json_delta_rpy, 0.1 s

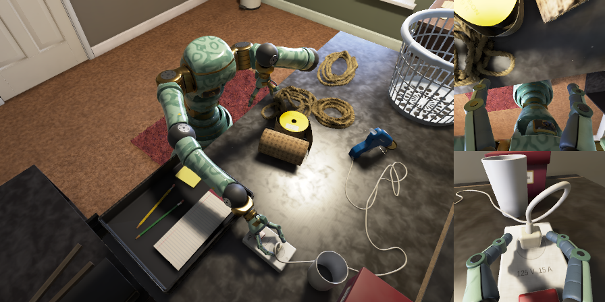R 759 -216 45, 93 14 -34, 15 -99 2, 38, tips 0 -25 96, 0 24 96. L 354 51 128, 0 0 -100, 0 -100 0, 83, tips 0 50 96, 0 -49 97. Camera 873 -454 764, -50 34 -79, 57 82 0

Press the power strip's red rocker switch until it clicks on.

{"right": {"position": {"x": -10.0, "y": -1.1, "z": 10.5}, "rotation": {"roll": 0.8, "pitch": 2.1, "yaw": -1.7}, "grip": 0.46}, "left": {"position": {"x": -0.4, "y": -0.3, "z": 0.2}, "rotation": {"roll": 0.1, "pitch": -0.1, "yaw": -0.1}}}
